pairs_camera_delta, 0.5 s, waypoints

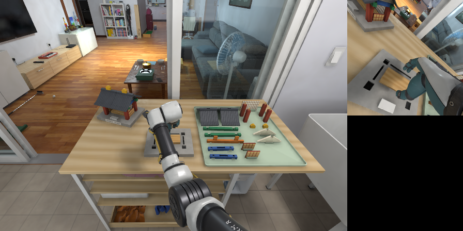R -24 84 807, -1 82 57, -1 -57 82, 64, tips 15 7 125, 24 86 125, 6 87 125, -10 41 64, -22 39 59. Base. Camera 630, 1 -80 -60

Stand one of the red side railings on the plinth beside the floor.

position x=-3 y=+0 z=-4 rotation rx=+0.1 ry=+0.1 rz=-0.2 grip=-1 thumb thumb_x=+0 thumb_y=+0 thumb_z=+0 index index_x=+0 index_y=+0 index_z=+0 middle middle_x=+0 middle_y=+1 middle_z=+0 ring ring_x=+0 ring_y=+0 ring_z=+2 little little_x=+0 little_y=+0 little_z=+1 | base forward=+13 left=-22 turn_left=-2.7
